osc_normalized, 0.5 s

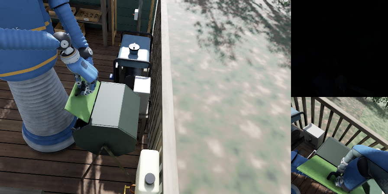R 562 154 507, -24 -23 -94, 66 67 -33, 0, tips 27 62 198, 37 86 199, 8 86 199, -22 90 194. L 619 292 26, -5 1 -100, -3 -100 -1, 43, tips 27 -37 198, 42 -105 200, 11 -106 200, -18 -66 95. Camera 1316 -150 1320, -43 50 -75, 67 74 11

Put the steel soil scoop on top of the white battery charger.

[0.000, 0.000, 0.000, 0.000, 0.000, 0.000, 1.00, 0.000, 0.000, 0.000, 0.000, 0.000, 0.000, 0.000, 0.000, 0.000, 0.000, 0.000, 0.000, 0.026, -0.040, 0.210, 0.077, -0.089, -0.071, 0.64, 0.000, 0.000, 0.000, -0.004, 0.007, -0.002, 0.001, 0.006, 0.000, 0.000, -0.016, -0.021]
